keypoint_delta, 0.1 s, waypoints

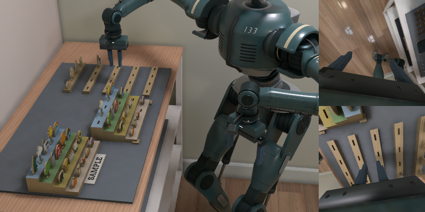R -206 1018 1973, 1 100 0, -99 1 15, 26. L 239 999 1320, 0 100 0, -64 0 77, 110. Base. Camera 1129, -1 53 85, 100 2 0

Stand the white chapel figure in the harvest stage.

R464500556499500501499500502 L499500500
